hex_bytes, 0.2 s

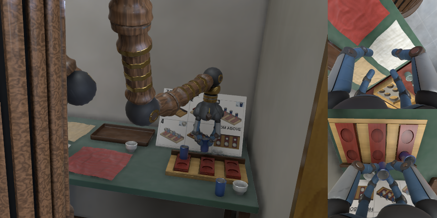R 216 503 1258, 0 100 1, -59 0 81, 33, tips 0 -26 179, 28 0 179, 0 27 179, -24 0 179. L -470 418 1273, 1 100 0, -16 0 -99, 79, tips 0 50 179, 49 0 179, 0 -49 179, -49 0 179. Base. Camera 617, 2 28 96, 100 -6 0

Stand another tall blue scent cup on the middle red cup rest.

84370380F800800800E85800800800800800800800800800800800800800800800800800800980800800800800800800800800800800800800800800800
